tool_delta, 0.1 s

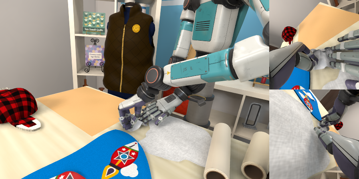R 139 358 614, -11 98 14, -93 -5 -36, 27, tips 55 104 75, 27 141 91, 5 150 97, -18 141 93, -39 120 81. L 3 327 541, 2 100 -9, 90 -6 -44, 0, tips 13 -45 122, 22 -51 120, 3 -48 123, -13 -48 120, -28 -50 106. Camera 1122, 2 32 95, 100 -6 0

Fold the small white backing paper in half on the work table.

R502498508500500500499t500500500i500500500m500500501r500501500 L501503506499500500500t503482492i499508498m501506497r500500500l500500500
